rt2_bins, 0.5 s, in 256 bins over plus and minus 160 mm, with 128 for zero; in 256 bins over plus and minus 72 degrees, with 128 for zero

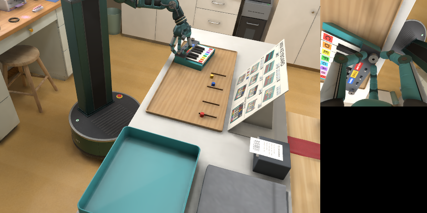R 419 203 858, -1 -1 -100, -98 -20 1, 38, tips 0 -28 152, 24 14 152, -23 14 152. Base. Camera 1171 -878 1575, -47 60 -65, 75 66 7

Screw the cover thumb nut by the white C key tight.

0 129 128 128 128 127 140 192 128 128 128 127 127 128 129 127 128 128 128 128
